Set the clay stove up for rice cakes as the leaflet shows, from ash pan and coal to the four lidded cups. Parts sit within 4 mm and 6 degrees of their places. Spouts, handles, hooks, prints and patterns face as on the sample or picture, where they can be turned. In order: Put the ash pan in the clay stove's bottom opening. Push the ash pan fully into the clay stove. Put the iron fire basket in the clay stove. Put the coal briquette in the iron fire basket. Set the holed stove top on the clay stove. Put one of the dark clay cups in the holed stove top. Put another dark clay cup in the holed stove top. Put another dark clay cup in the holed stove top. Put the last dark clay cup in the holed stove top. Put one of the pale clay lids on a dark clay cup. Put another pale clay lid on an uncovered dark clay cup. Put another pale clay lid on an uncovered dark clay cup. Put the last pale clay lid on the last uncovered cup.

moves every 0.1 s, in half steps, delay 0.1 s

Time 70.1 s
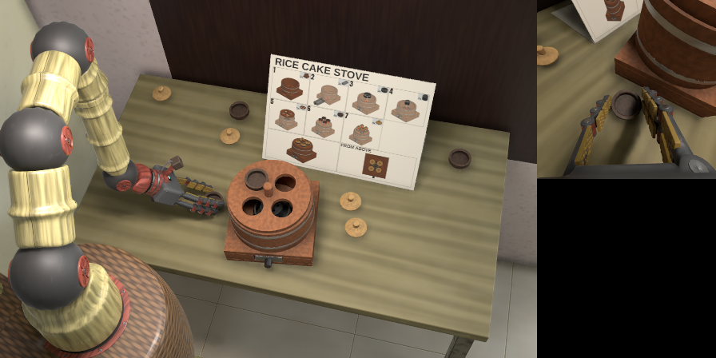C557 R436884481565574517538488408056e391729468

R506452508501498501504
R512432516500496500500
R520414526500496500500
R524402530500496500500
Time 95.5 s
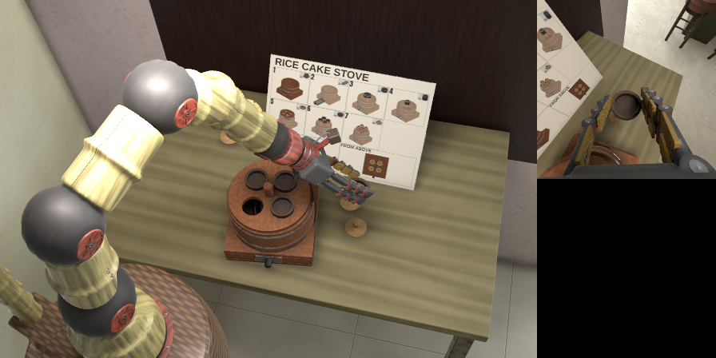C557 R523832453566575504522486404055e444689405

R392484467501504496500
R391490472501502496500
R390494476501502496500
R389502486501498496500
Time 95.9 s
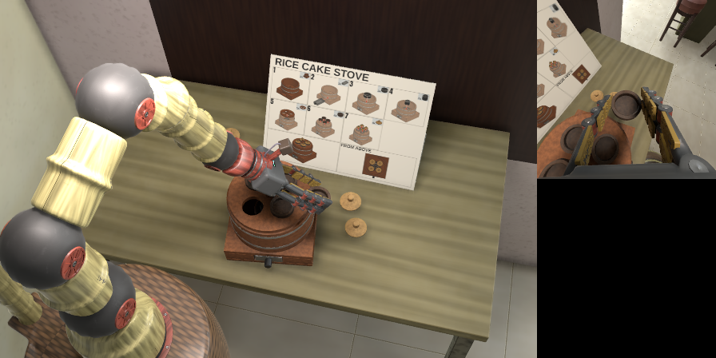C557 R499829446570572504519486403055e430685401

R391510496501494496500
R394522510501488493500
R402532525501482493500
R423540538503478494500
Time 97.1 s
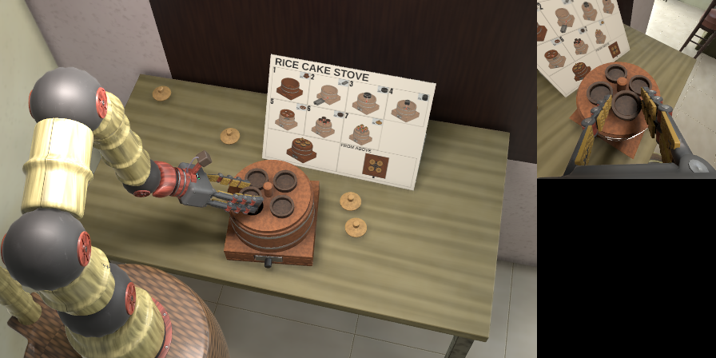C557 R465841456573565521538486409055e414696411

hold
R503498497
R506498497
hold
hold
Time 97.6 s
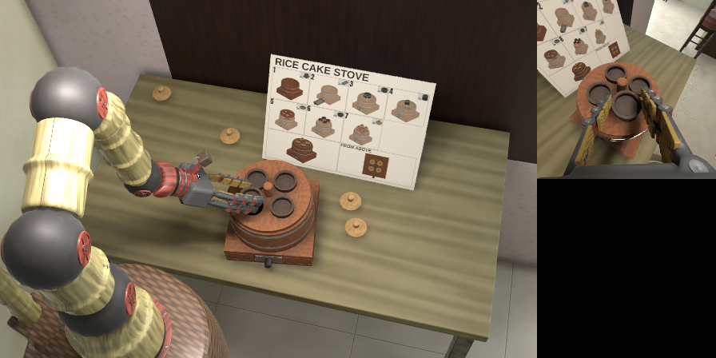C557 R466842456573565521538486409055e414697411

hold
R501502496
R503510494
R503520494
R503524494
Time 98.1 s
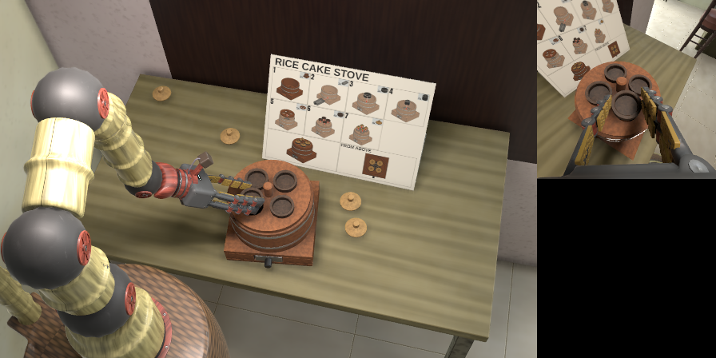C557 R466843456573565520538486409055e414698412

R501520496
R501512496
R501504499
hold
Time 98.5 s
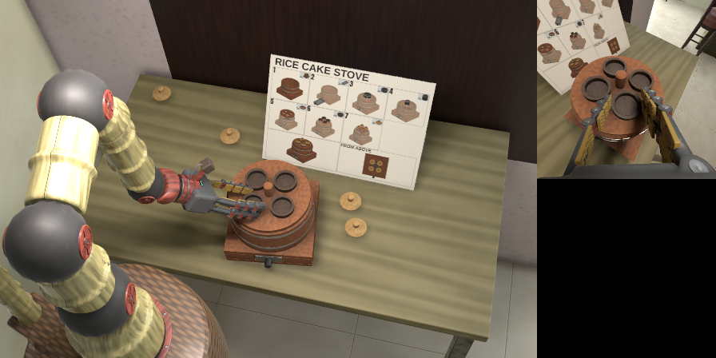C557 R466848456573565521538486409055e415702414

hold
R500498497
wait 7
R500496497500500500510
hold
hold
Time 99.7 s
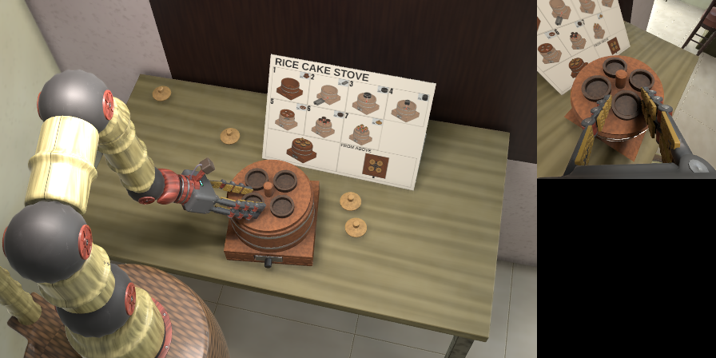C557 R466848456573565521538486409055e414702414

hold
hold
hold
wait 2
R503488497
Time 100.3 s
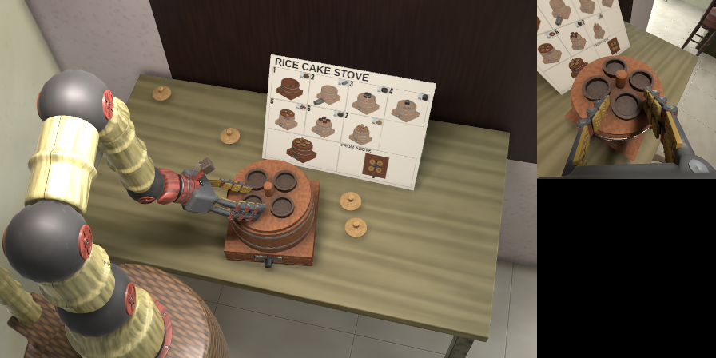C557 R466847456573565521538486409065e414702414

R500480500500498500473
R489476515500496500500
R478476537500492500500
R463480561500488500500
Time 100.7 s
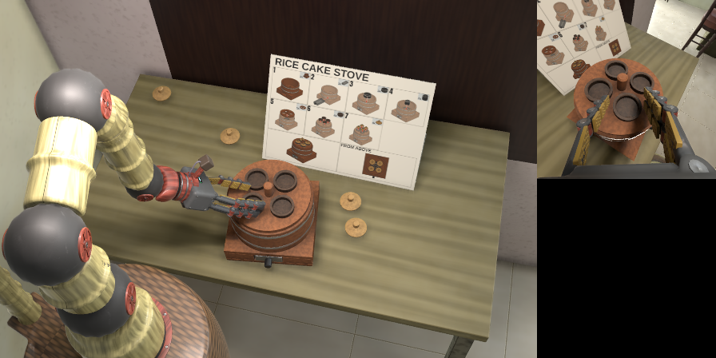C557 R464844458573565522540486409062e413699413

R453484579500484500500
R446490586500482500500
R445494588501480501500
R445500588501480501500
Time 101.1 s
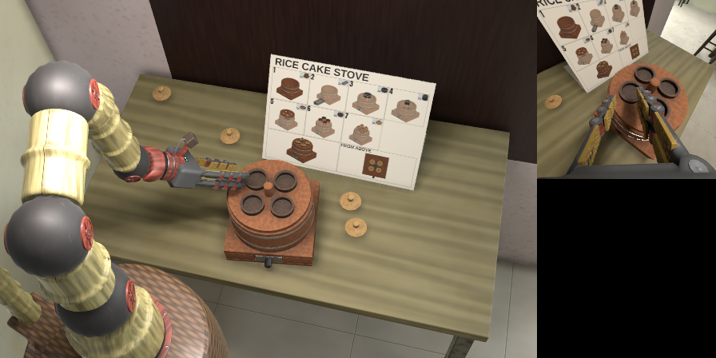C557 R454842476570565530550486415038e408699418

R445504588501480501500
R447510589501480501500
R448514588500480500500
R446516586500478500500
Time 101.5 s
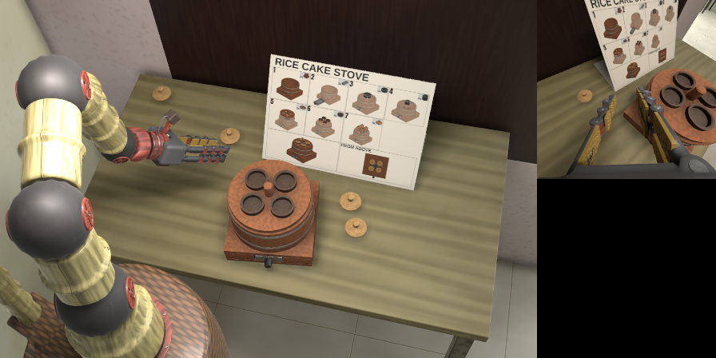C557 R443843493565565539560486422038e404703424

R446518586501478501500
R446522586501480501500
R448526585500480503500
R448528585500480503500
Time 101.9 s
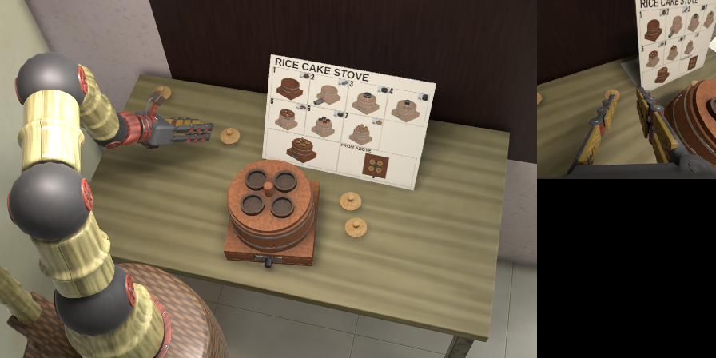C557 R430849515559565548572485432038e398712434

R448528585501480501500
R446530583501480501500
R448532582501480501500
R450534582501478501500
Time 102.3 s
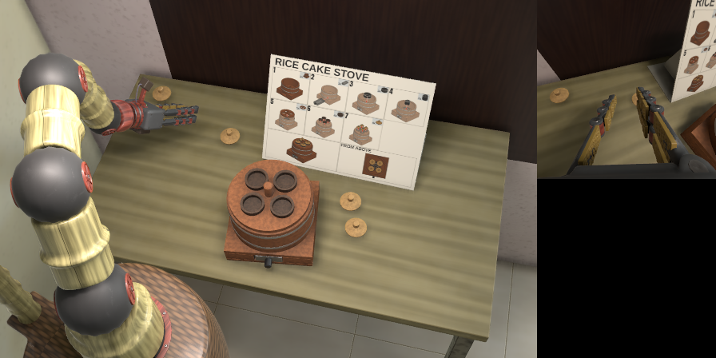C557 R418856534551566555581485443038e394723442

R450536582501478501500
R450536582501480501500
R449536581501480501500
R449538581501480501500
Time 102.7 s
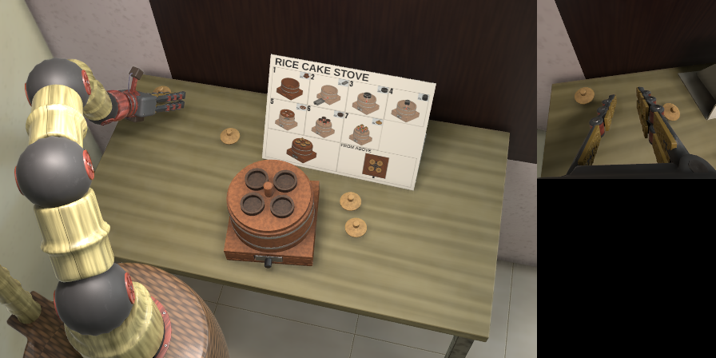C557 R407865553543566562588485455038e391736450

R450536579501480501500
R457532569501482501500
R465524557501486501500
R476516538501490501500
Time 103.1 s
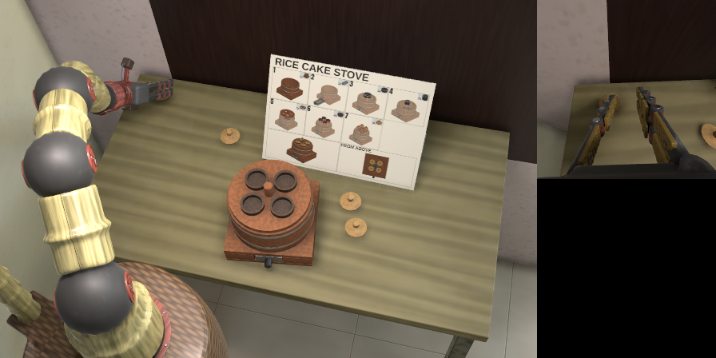C557 R396873569535566567593485467038e389749457

R487508520501492501500
R496502507
hold
hold
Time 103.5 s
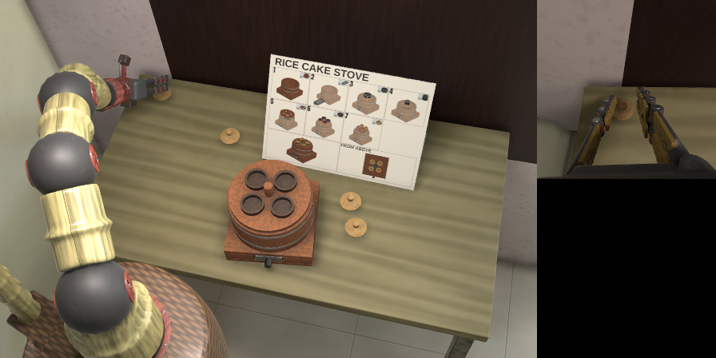C557 R393876574532566568594485471038e389752458

hold
R501500499
R500508503
R499518504
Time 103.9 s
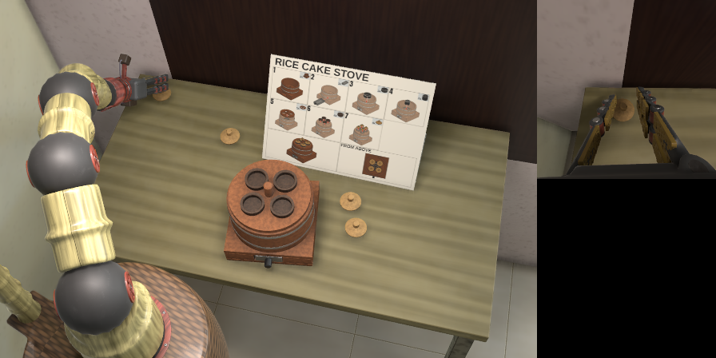C557 R393876575531566568595485471038e389753458

R499524504
R500522500
R501512499500500500473
R501504496
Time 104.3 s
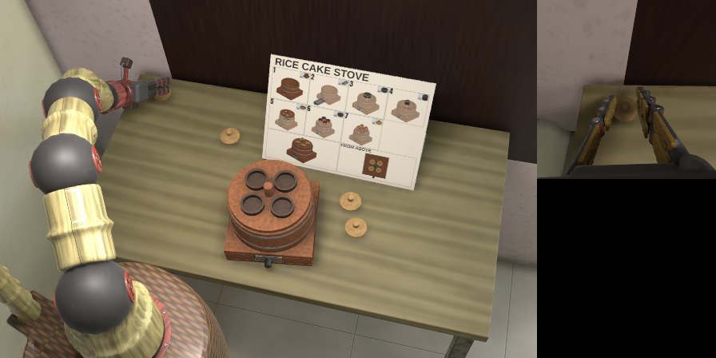C557 R393882576531566568594485471038e388758459

R501500496
hold
hold
hold
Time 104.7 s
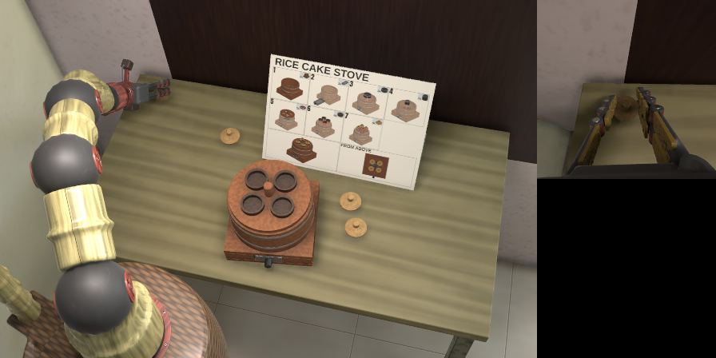C557 R393883576531566568594485471036e388759459

hold
hold
hold
hold
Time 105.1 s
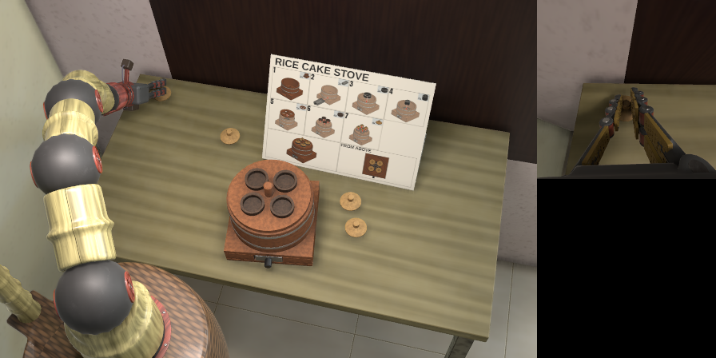C557 R393883576531566568594485471015e388759459

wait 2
R500494494
hold
R501494496
hold
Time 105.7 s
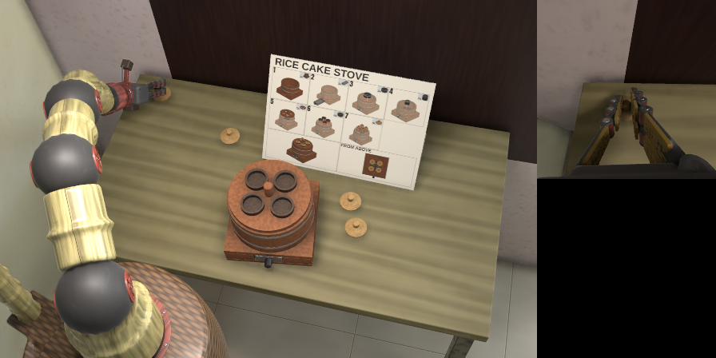C557 R393883576531566568594485471015e388759459

hold
R503484494
R505472491
R517460475501502501500
R532456453500506500500
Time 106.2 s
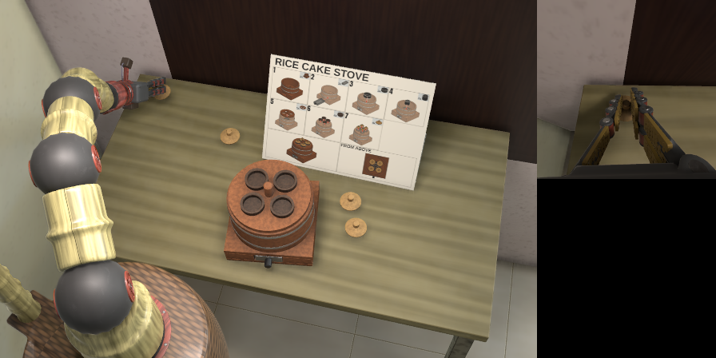C557 R394880575531566568594486471015e389756459

R545448435500508500500
R551442425500510500500
R555440421500510500500
R557440419499512499500
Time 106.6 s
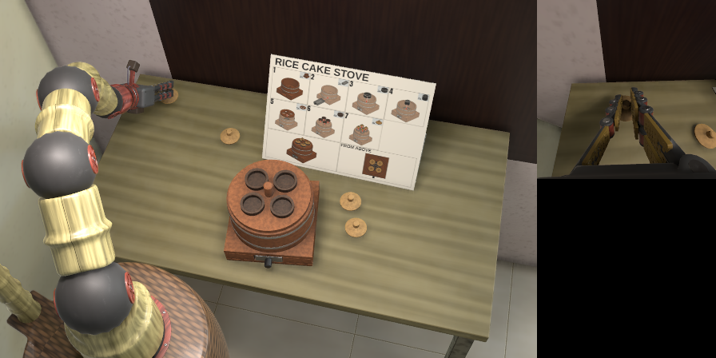C557 R403869561534566567593487466015e392742452

R558442421499512499500
R558444421499512499500
R558446418499510499500
R558446418499512499500
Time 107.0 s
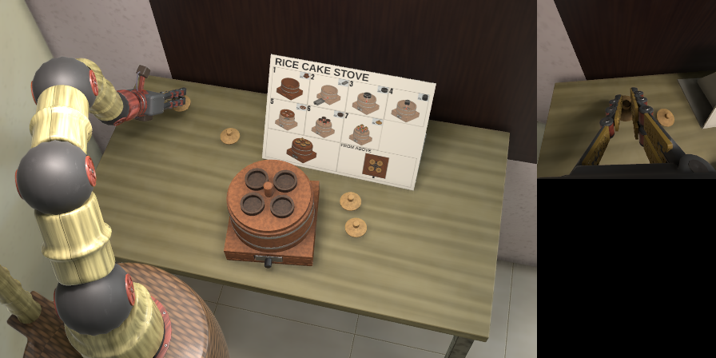C557 R417856542540566564590486458015e399722441

R559446416500512500500
R559450416500512500500
R561454415499512499500
R561456415500512497500e522456452
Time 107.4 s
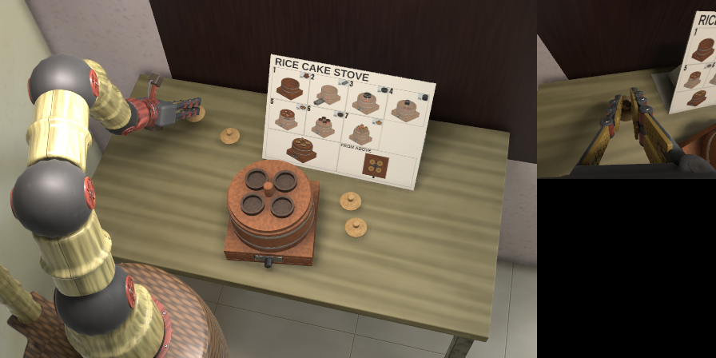C557 R430846525544566560586487451015e405710429

R562458413500512497500e524462449
R562462413499512499500
R563464412499512499500
R565472410500512500500
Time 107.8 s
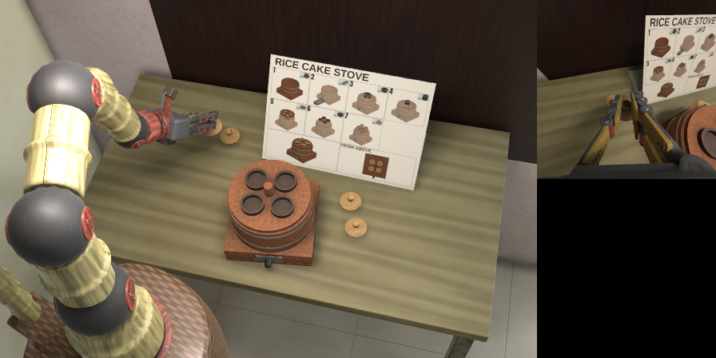C557 R441839509549566557583486446015e409703420

R565476410500512500500
R565482407499512499500
R565488407499512499500
R563496409499512499500
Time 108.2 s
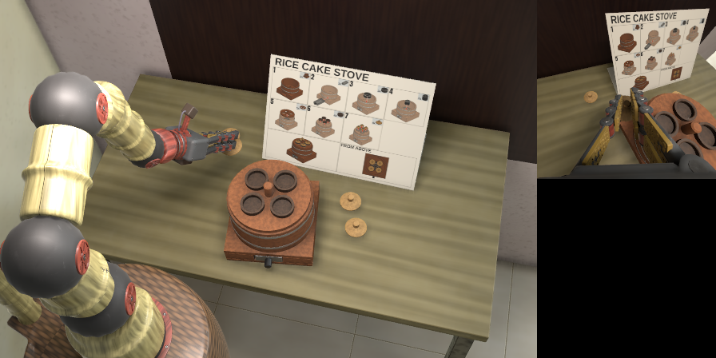C557 R455835490553566553578486439015e415696408

R557502419499510499500
R549506431500508500500
R534506453501506499500
R521504471
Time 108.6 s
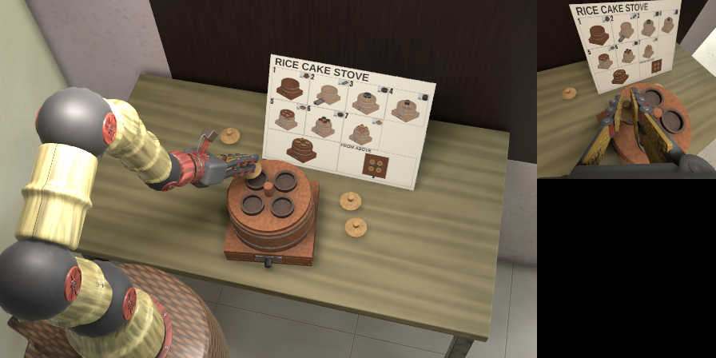C557 R466836474556566550574486435015e419694399

R509500484499504499500
hold
hold
hold
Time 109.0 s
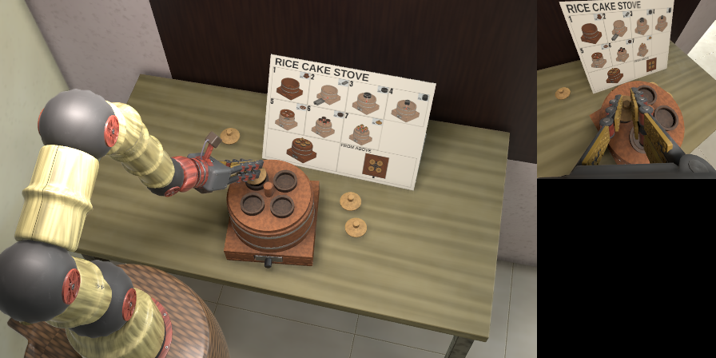C557 R468836472557566548573485433015e420695398

hold
hold
R503506500
R504516501
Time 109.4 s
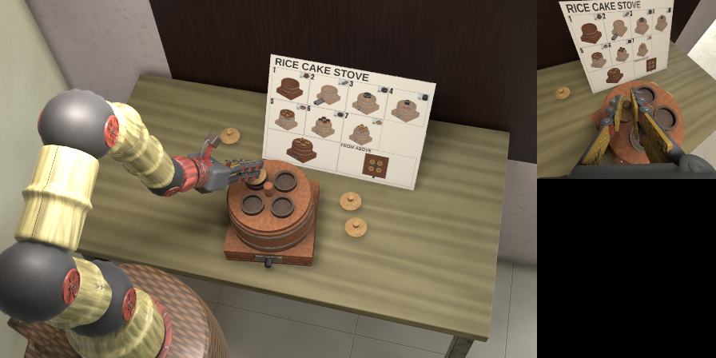C557 R468837472557566548573485433015e420694398

R504520501
R501518501
R500510497
hold
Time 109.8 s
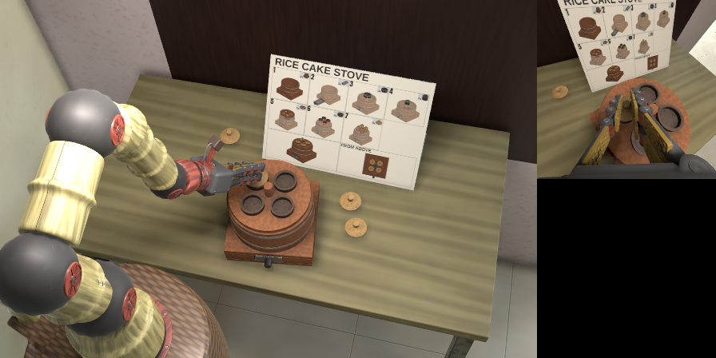C557 R469841473557566548573485433015e421698401

hold
hold
R501498499500500500513
hold
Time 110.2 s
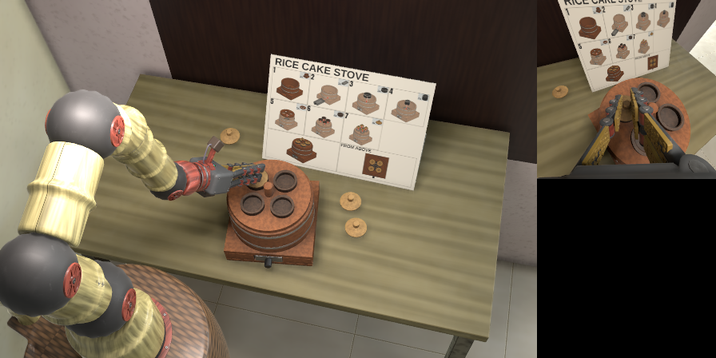C557 R468841473557566548573485433014e421698401

hold
hold
hold
hold
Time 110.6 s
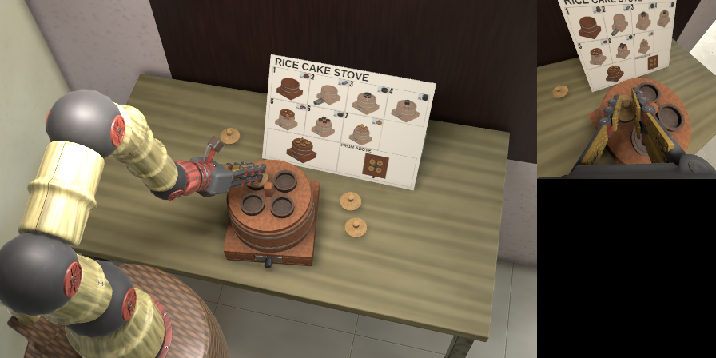C557 R469842473557566548573485433027e421699401

hold
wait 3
R501498499
hold
hold
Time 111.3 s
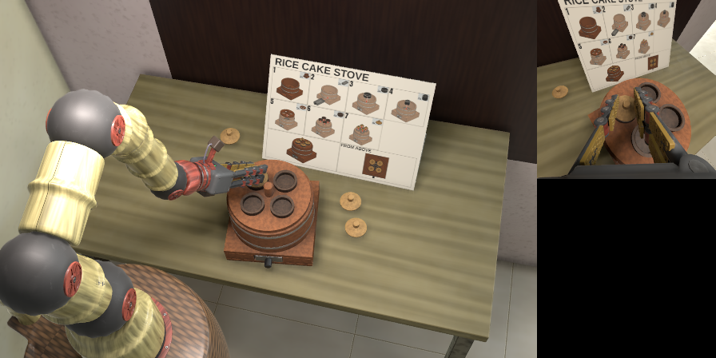C557 R469842473557566548573485433028e421699402

hold
R500486497
R499474501501498501510
R491464522
R482466543500498500500
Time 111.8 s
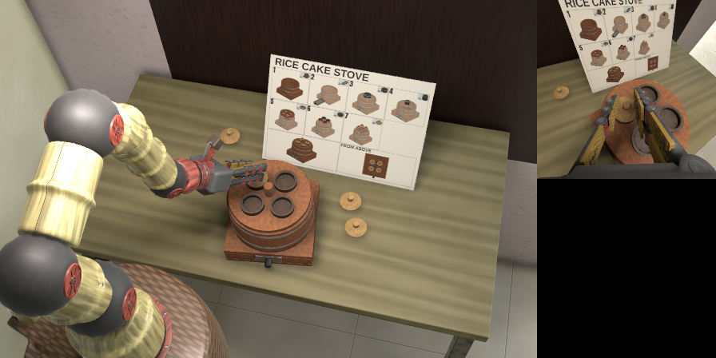C557 R468839473557566549574486434028e421697400

R472486569497494500500
R465510590499492501500
R464532594499492501500
R465546590499492501500
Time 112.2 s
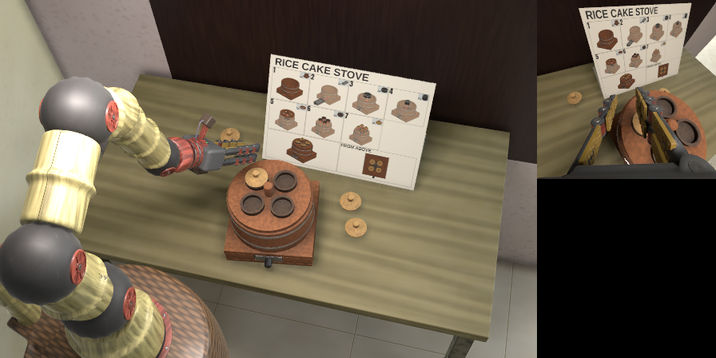C557 R462838490555567550576485437038e418699412

R466554582500492503500
R467560578500492503500
R469564577501492501500
R470570575501492501500
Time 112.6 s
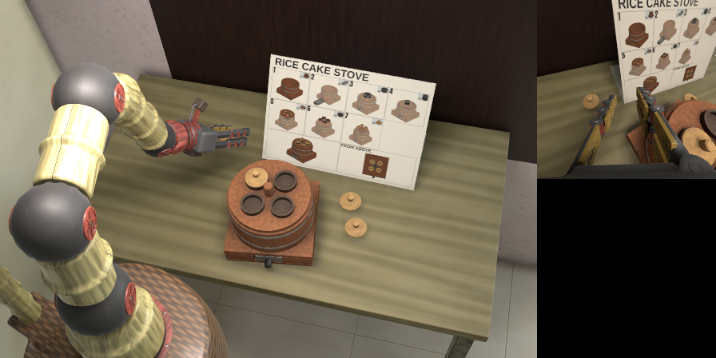C557 R454851509551568552579485441038e416712427

R470574572500492503500
R471572571500492503500
R475566561
R479556551501494501500
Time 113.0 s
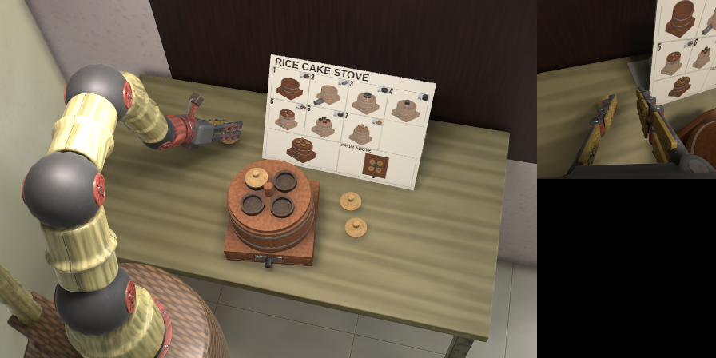C557 R449866524549569554582485444038e414725437

R486536533501494501500
R492520517
R497506506
hold
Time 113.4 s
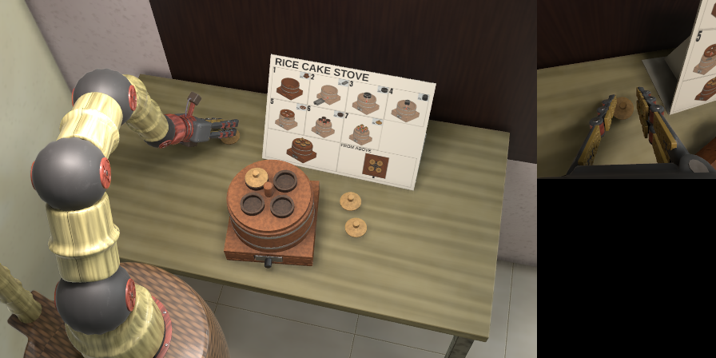C557 R445875533547569555583486447038e413735443

hold
R503502500
R503510503
R503520506
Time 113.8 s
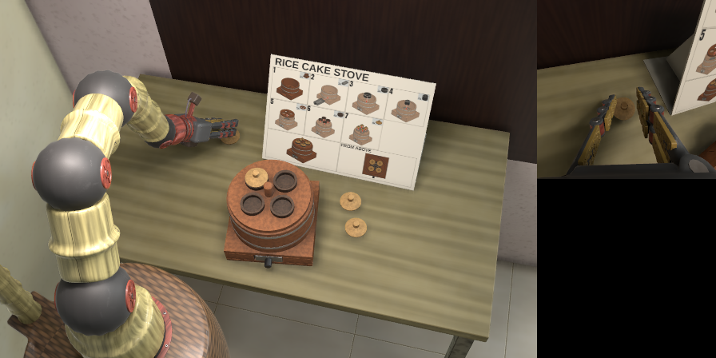C557 R445876533547569555584486447038e413737444

R503524506
R501522501
R501514499500500500473
R501506499
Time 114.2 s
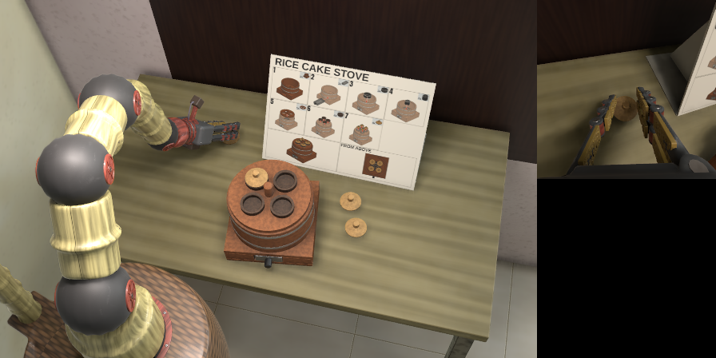C557 R445882535547569555584486447038e413742446

R500502497
hold
hold
hold
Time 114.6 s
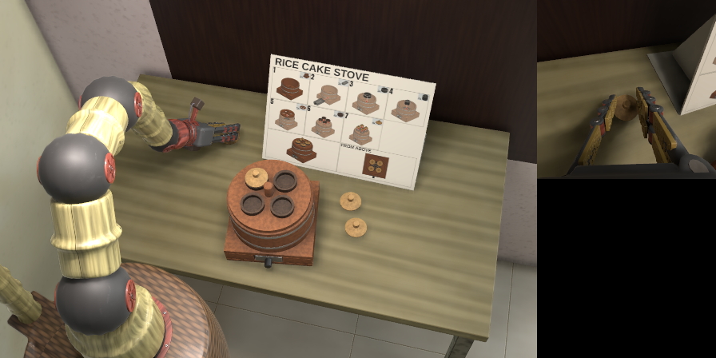C557 R445883535547569555584486447031e413743446

hold
hold
hold
R501486496
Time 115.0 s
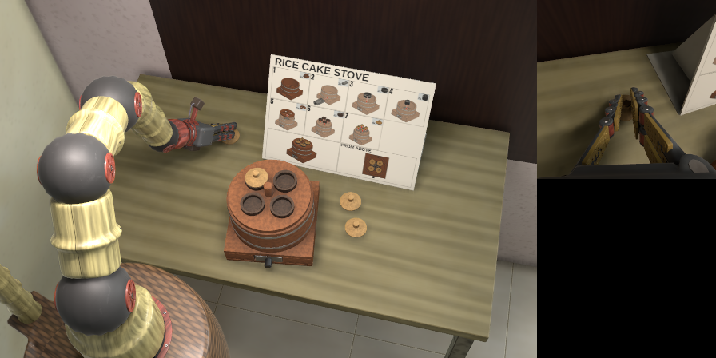C557 R445883535547569555584486447015e413743446

R504472493
R509454484501502501500
R518438471500506500500
R526422459500508500500
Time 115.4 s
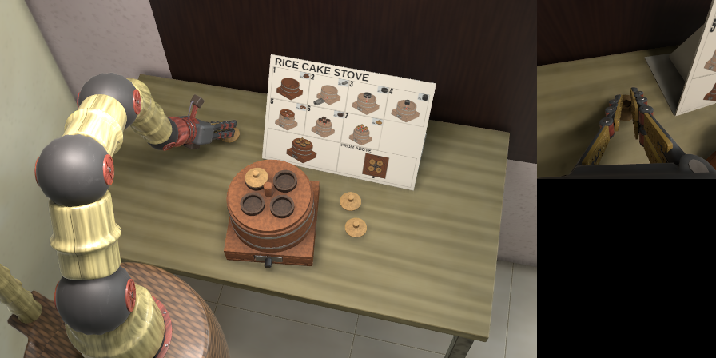C557 R446877533547569555583487446015e414735443

R530412452500510500500
R533410446500510500500
R535412443499512499500
R538416440499512499500
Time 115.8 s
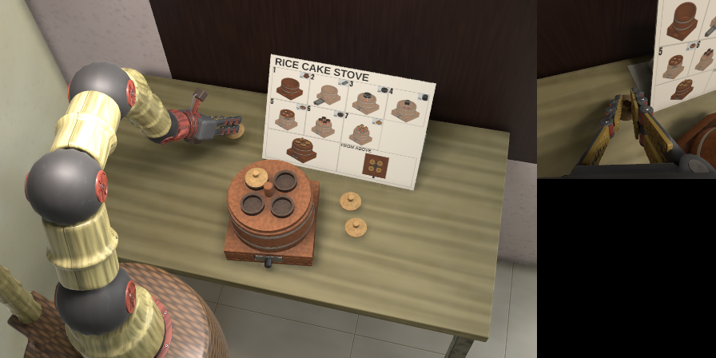C557 R452861524549569553580487442015e416721436

R539418439499512499500
R541422434499512499500
R545424430500514500500
R547434424500514500500
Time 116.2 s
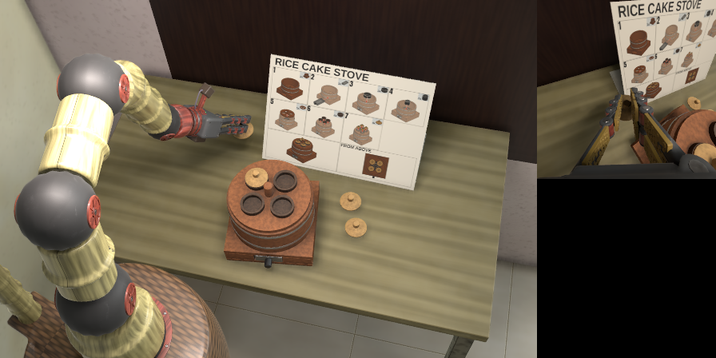C557 R461842509554570547574487435015e419702422

R551444419500512497500
R552460415500512497500
R556476411499512499500
R558490409500512500500
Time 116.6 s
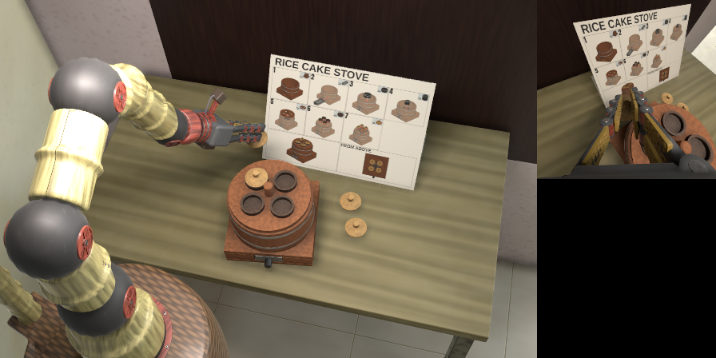C557 R470833494558569544569487429015e421694412

R556500411500512500500
R548508420499512499500
R539514433499510499500
R525518458499508499500
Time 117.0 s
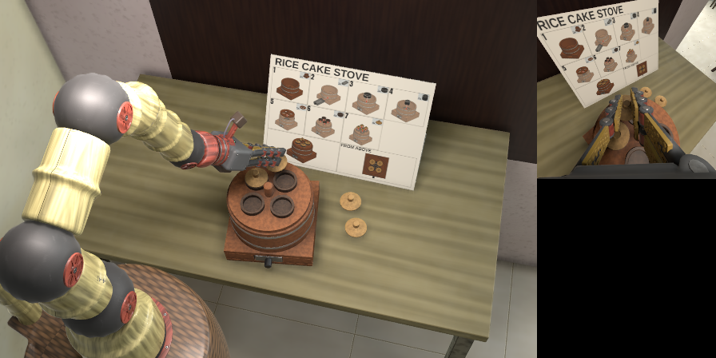C557 R483833474561569538563487423015e426693402

R512516478
R505508491500502500500
hold
R500496497
